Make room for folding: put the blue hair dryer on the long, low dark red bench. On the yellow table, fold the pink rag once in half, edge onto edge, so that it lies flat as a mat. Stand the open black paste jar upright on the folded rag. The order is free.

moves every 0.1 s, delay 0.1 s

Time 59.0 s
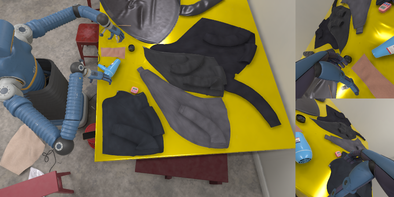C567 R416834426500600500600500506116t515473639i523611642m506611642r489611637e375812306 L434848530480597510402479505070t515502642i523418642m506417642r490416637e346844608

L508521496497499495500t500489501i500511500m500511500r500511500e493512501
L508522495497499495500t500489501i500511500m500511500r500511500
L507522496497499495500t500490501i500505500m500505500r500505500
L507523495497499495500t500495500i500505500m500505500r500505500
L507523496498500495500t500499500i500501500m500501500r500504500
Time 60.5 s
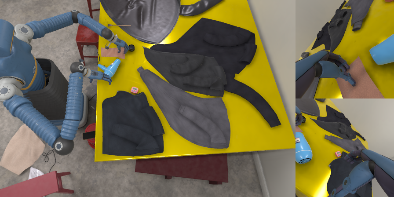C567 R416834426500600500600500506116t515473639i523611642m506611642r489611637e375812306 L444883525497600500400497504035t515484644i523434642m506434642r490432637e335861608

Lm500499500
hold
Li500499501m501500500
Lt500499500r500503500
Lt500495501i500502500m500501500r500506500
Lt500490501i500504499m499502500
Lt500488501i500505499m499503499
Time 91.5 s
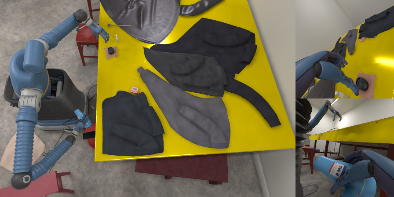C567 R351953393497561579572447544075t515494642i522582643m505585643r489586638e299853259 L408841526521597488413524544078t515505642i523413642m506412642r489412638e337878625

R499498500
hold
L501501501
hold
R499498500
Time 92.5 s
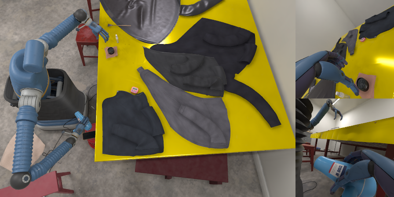C567 R352956384497566575569447549074t515494642i522582643m505585643r489586638e301846259 L408841526521597488413524544078t515505642i523413642m506412642r489412638e337878625

R512514456488497495500
R517516457487497495500
R524515460485498495500
R530514464484499495500
R537511472483501495500
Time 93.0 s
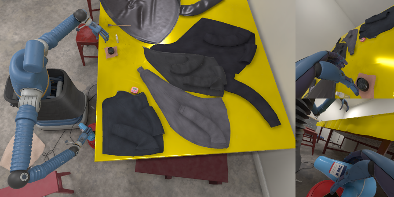C567 R364966361501582557563455564074t515494643i522582643m505585643r489586638e304836260 L408841526521597488413524544078t515505642i523413642m506412642r489412638e337877625

R543510481482502495500
R548508489482503496500
R548506493483505496500
R538503495488506496500
R526500495493506496500
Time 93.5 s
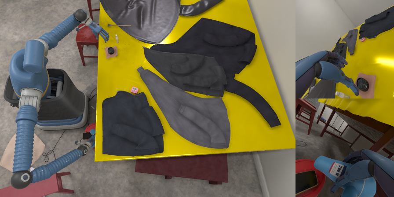C567 R388973353510595531565470570074t515494643i523582643m505585643r489586638e305845260 L408841526521597488413524544078t515505642i523413642m506412642r489412638e337878625

R520500496495506496500
R518500497495506496500
R515500496496505497500
R511500496497505497500
R508499496498505497500
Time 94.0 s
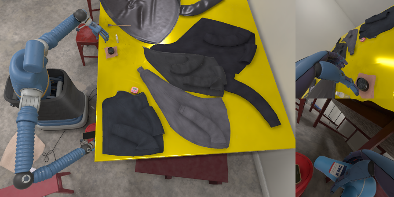C567 R398975350518596523570472566074t515494643i523582643m505585643r489586638e301855259 L408841526521597488413524544078t515505642i523413642m506412642r489412638e337877625

R507497496499505497500e493516500
R506497496499505497500e494512500
R506498495499505497500e494513500
R506498495499505497500e494513501
R508498495499506497500e492516501
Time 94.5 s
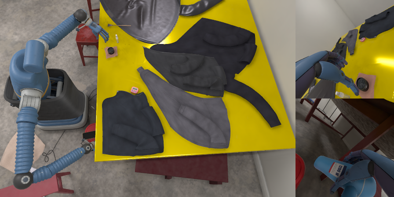C567 R403976348524595520574469559074t515494643i523582643m505585643r489586638e297863259 L408841526521597488413524544078t515505642i523413642m506412642r489412638e337878625

R512499493500510494500e481531502
R514500489500514492500e471545505
R512502487501516492500t499522504m501491499r500495499
R512500488501516491500
R510501489501516490500
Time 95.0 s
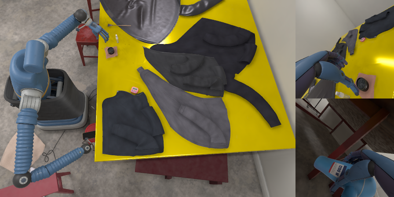C567 R411977342540591513582458539074t515495643i523582643m506585643r489586638e281885262 L408841526521597488413524544078t515505642i523413642m506412642r489412638e337878625

R509501489501516490500
R509501489501516491500
R510500490501516491500
R511499490501516491500
R513499489500516491500e482559541
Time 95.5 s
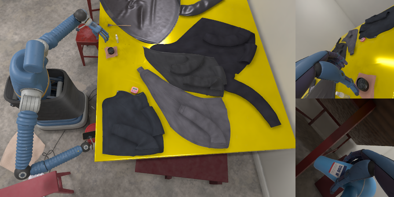C567 R418978335556583502582444513074t515495643i523582643m506585643r489586638e262919279 L408841526521597488413524544078t515505642i523413642m506412642r489412638e337878625

R518498488500517492500e492555541
R521498487500517494500e501552542
R525497486501518495500e511548540
R531495485501518496500
R538494483502518498500
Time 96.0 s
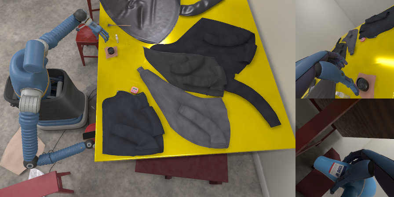C567 R431978327563576483575435486073t514495643i523581643m506585643r489586638e264945300 L408841526521597488413524544078t515505642i523413642m506412642r489412638e337878625

R544491482504517499500
R547489481505516501500e554520517
R549488481506514503500e559511510
R551486482508512504500e561505508
R551486482510510504500e561502509
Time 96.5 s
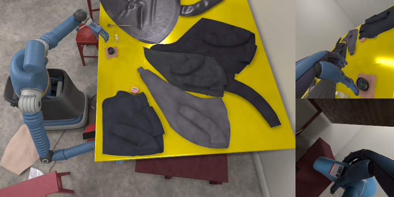C567 R457975316554581476570441459072t514495643i523581643m506584643r489586638e291955309 L408841526521597488413524544078t515505642i523413642m506412642r489412638e337878625

R551486482511510504500e561499510
R550488482512510504500
R550488483512510503500t502522503i499486498r500494500
R550490483512510502500
R551493482513510502500e560492522
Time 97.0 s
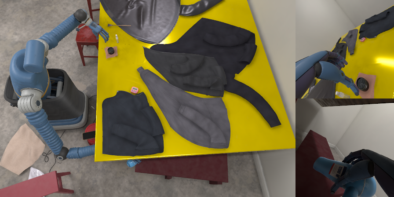C567 R481971308546588485564456438072t514495643i523581643m506584643r489587638e317954314 L408841526521597488413524544078t515505642i523413642m506412642r489412638e337878625

R549498482513511501500e558489523
R544509484511510500500e551491525
R536519487509509499500e542493525
R524523491506506499500
R513519495503504499500
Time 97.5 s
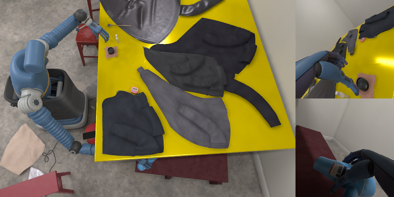C567 R506978300543590497552472419073t514495643i523581643m506585643r489587639e347949328 L408841526521597488413524544078t515505642i523413642m506412642r489412638e337878625

R504510498
R500501499500501500500
hold
hold
R499498500
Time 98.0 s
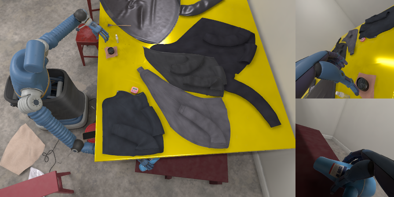C567 R507981300543590497551473418073t514495643i523581643m506585643r489587639e348949329 L408841526521597488413524544078t515505642i523413642m506412642r489412638e337878625

hold
hold
R500497499
Rt503522504m499492498r500494499
hold
hold
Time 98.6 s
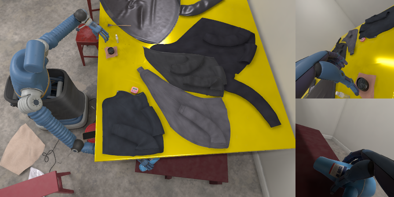C567 R507982299543590497551473418073t514495643i523581643m506585643r489587639e348949330 L408841526521597488413524544078t515505642i523413642m506412642r489412638e337878625

hold
hold
hold
R505504499501501501500t500522503
R510510499
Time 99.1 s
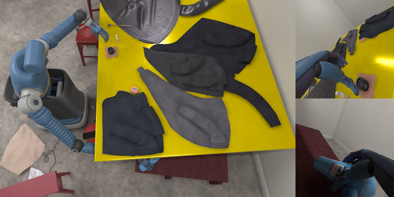C567 R508983299543590497550474418073t515496643i523581643m505585643r489587639e350949330 L408841526521597488413524544078t515505642i523413642m506412642r489412638e337878625

R510513500501501500500
R506512500
R502510500
R500506500
R499503500
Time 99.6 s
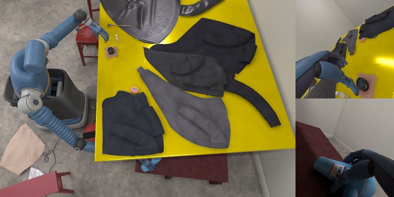C567 R511990299543590498550474417073t515495643i523581643m505585643r488587639e353948333 L408841526521597488413524544078t515505642i523413642m506412642r489412638e337878625

hold
hold
hold
L499498499
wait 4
R500503500t500515503i500490499m500494499r501496499
Rt500504501i500497500m500498500r500499500
Rt500499501i500501500m500501500r500501500
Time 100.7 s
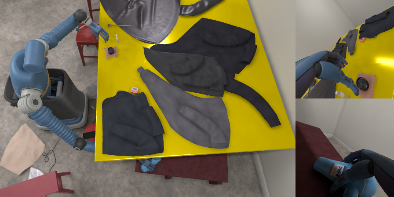C567 R511990299543590498550474417073t515495643i523582643m505586643r489588638e353948333 L407841527521597488413524544078t515505642i523413642m506412642r489412638e337878625

Rt500499502
R500502501t500500501i500501500m500501500r500501500
Rt500504500m500501500r500501500
Rt500497498i500503500m500504500r500504500
Rt500489496i500509499m500509499r500508500
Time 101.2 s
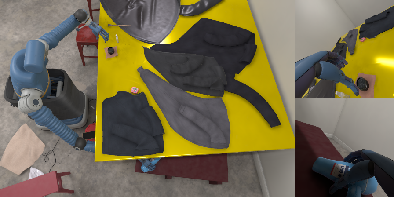C567 R511991299543590498550474417077t515494644i523584643m505588643r489591639e353948334 L408841526521597488413524544078t515505642i523413642m506412642r489412638e337878625

Rt501491498i500513499m501511499r501510499
Rt500487497i500511499r501506499
Rt500494500
hold
Rt499500500m500499500
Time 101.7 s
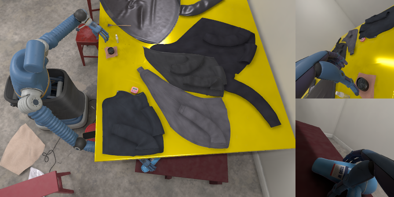C567 R511991299543590498550474417102t515481642i523598642m506599642r490599638e353948334 L408841526521597488413524544078t515505642i523413642m506412642r489412638e337878625

Rt500502500
hold
Rt500503500
R499496500t500499500i500504500m500504500r500504500
R499487500t500497499i500505500m500505499r500505500
R498476500500500499500m500505500
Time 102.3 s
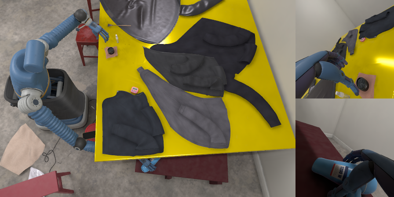C567 R511990299543590498550474417102t515482642i523600642m506600643r490601638e353948333 L408841526521597488413524544078t515505642i523413642m506412642r489412638e337878625

R494465501499500498500t500498500m500502500e494499491
R487459503499500497500
R475461506497500494500
R463469510495501491500
R453485513494501488500
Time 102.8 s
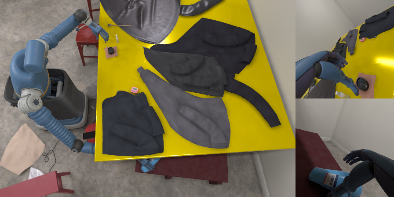C567 R504972301549587494547468418108t515480641i523602642m506603642r490604638e341953328 L408841526521597488413524544078t515505642i523413642m506412642r489412638e337878625

R448497514493500487500e438529502
R445506514493500487500e435528506
R446507514493500487500e436526512
R449511514492500487500e440524518
R454510512492499489500
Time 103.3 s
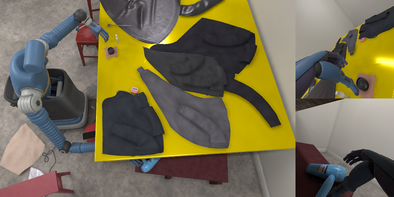C567 R477971308568572484537448423108t515480641i523602642m506603642r490604638e307967332 L407841526521597488413524544078t515505642i523413642m506412642r489412638e337878625

R463509510494499492500
R474507507496499494500
R487504503
hold
hold
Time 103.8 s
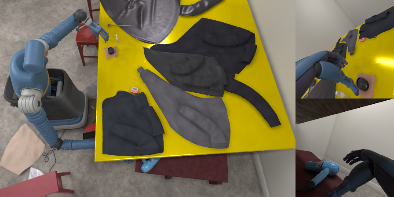C567 R463974311576562479532438428108t515480641i523602642m506603642r490604638e293972338 L408841527521597488413524544078t515505642i523413642m506412642r489412638e337878625

R499499500
hold
hold
hold
hold
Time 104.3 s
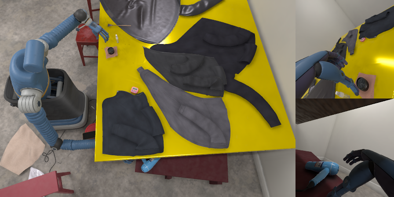C567 R463974311576562479532438428108t515480641i523602642m506603642r490604638e293972338 L408841526521597488413524544078t515505642i523413642m506412642r489412638e337878625

hold
hold
hold
hold
hold
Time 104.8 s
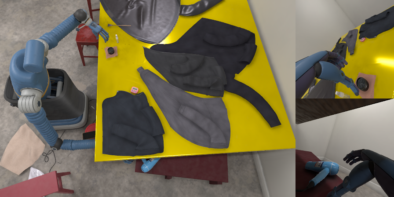C567 R463974311576562479532438428108t515480641i523602642m506603642r490604638e293972338 L408841527521597488413524544078t515505642i523413642m506412642r489412638e337878625

done
